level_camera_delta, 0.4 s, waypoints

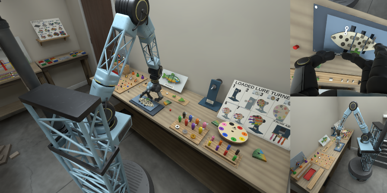R 41 714 931, -5 100 3, -83 -6 55, 19, tips 0 -23 158, 30 111 168, 0 19 160, -30 111 168. Base. Camera 773, -3 59 81, 100 4 0

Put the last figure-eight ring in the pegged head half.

R491516449499522502485t500502499i500500500m500498498r500500500 B500500500
